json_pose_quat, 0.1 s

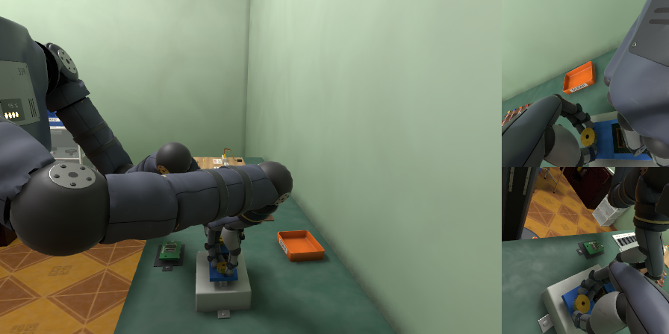R 510 -48 90, 0 0 -100, -61 79 0, 22, tips 16 28 124, 24 65 125, 6 66 125, -10 43 55, -22 42 51. L 500 72 90, 0 0 -100, -87 -49 0, 22, tips 14 -28 124, 24 -65 126, 6 -64 125, -10 -43 56, -22 -41 51. Base. Camera 519 -660 446, 6 97 -24, 100 -5 4
{"right": {"position": [0.510, -0.048, 0.090], "rotation": [0.002, 0.320, -0.947, 0.000], "gripper": 0.022, "thumb": [0.016, 0.028, 0.124], "index": [0.024, 0.065, 0.125], "middle": [0.006, 0.066, 0.125], "ring": [-0.010, 0.043, 0.055], "little": [-0.022, 0.042, 0.051]}, "left": {"position": [0.500, 0.072, 0.090], "rotation": [0.000, 0.864, -0.504, 0.002], "gripper": 0.022, "thumb": [0.014, -0.028, 0.124], "index": [0.024, -0.065, 0.126], "middle": [0.006, -0.064, 0.125], "ring": [-0.010, -0.043, 0.056], "little": [-0.022, -0.041, 0.051]}, "base": [0.000, 0.000, 0.000]}

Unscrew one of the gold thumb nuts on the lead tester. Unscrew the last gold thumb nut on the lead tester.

{"right": {"position": [0.511, -0.048, 0.090], "rotation": [-0.003, 0.121, -0.993, 0.001], "gripper": 0.028, "thumb": [0.016, 0.025, 0.124], "index": [0.024, 0.069, 0.125], "middle": [0.006, 0.070, 0.125], "ring": [-0.011, 0.042, 0.056]}, "left": {"rotation": [0.001, 0.743, -0.669, 0.002], "gripper": 0.027, "thumb": [0.014, -0.025, 0.124], "index": [0.024, -0.068, 0.126], "middle": [0.006, -0.068, 0.125], "little": [-0.021, -0.041, 0.051]}}
